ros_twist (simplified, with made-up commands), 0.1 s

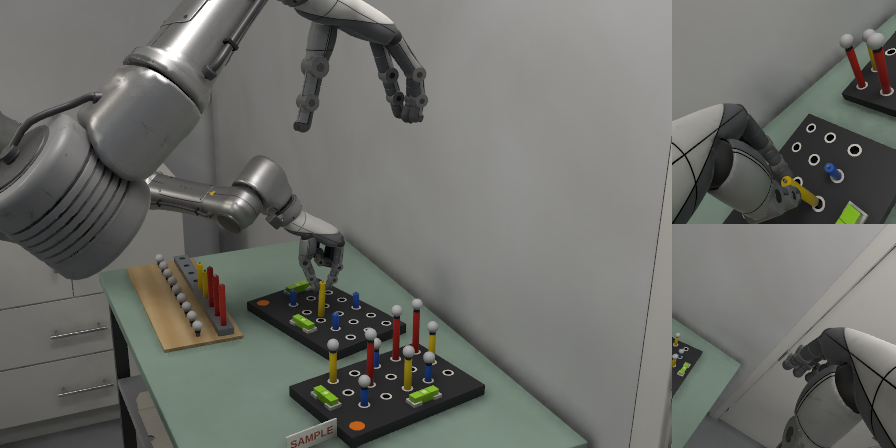R 539 -427 564, 0 0 -100, 100 0 0, 104, tips 9 -10 133, 25 112 135, 7 113 135, -11 113 131. L 728 120 98, 0 0 -100, -99 13 0, 0, tips 17 -38 134, 17 -61 135, 7 -48 68, -12 -47 60. Base. Camera 148 -1282 792, 37 86 -36, 92 -40 0

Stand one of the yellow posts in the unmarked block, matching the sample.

right_twist: {linear: {x: 0.000, y: 0.000, z: 0.000}, angular: {x: 0.00, y: 0.00, z: 0.00}}
right_gripper: {position: 0.104}
right_thumb: {thumb_x: 0.000, thumb_y: 0.000, thumb_z: 0.000}
right_index: {index_x: 0.000, index_y: 0.000, index_z: 0.000}
right_middle: {middle_x: 0.000, middle_y: 0.000, middle_z: 0.000}
right_ring: {ring_x: 0.000, ring_y: 0.000, ring_z: 0.000}
left_twist: {linear: {x: 0.000, y: 0.000, z: -0.020}, angular: {x: 0.00, y: 0.00, z: 0.00}}
left_gripper: {position: 0.000}
left_thumb: {thumb_x: 0.000, thumb_y: 0.000, thumb_z: 0.000}
left_index: {index_x: 0.000, index_y: 0.000, index_z: 0.000}
left_middle: {middle_x: 0.000, middle_y: 0.000, middle_z: 0.000}
left_ring: {ring_x: 0.000, ring_y: 0.000, ring_z: 0.000}
cmd_vel: {linear: {x: 0.000, y: 0.000}, angular: {z: 0.00}}
